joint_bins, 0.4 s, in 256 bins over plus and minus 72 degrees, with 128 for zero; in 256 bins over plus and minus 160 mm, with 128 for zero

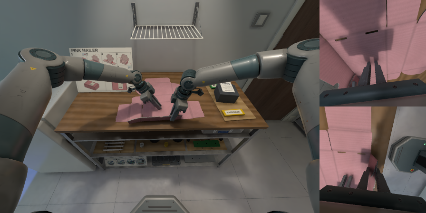R joints 98 28 -117 106 -86 54 -15, 570 -71 47, 0 21 -98, -100 0 0, 23. L joints 93 21 -121 81 -55 37 -51, 677 4 19, 1 -51 -86, 100 0 1, 14. Torso joints 680. Base. Head 0 47. Camera 135 0 605, 68 0 -73, 0 -100 0

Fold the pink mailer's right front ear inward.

128 128 128 128 128 128 128 72 128 128 128 128 128 128 128 31 128 128 128 128 128 128
